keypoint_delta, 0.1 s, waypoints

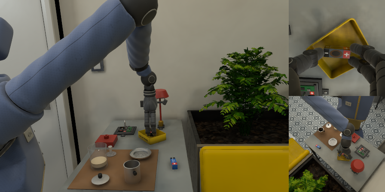R 15 409 1044, 1 100 1, -12 1 -99, 51, tips 0 -38 177, 15 36 178, -15 36 178. Base. Camera 1279, -1 22 98, 100 6 0

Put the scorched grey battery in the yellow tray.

R500517500498500485501499515t500503500i500498499m500498499 B500500500
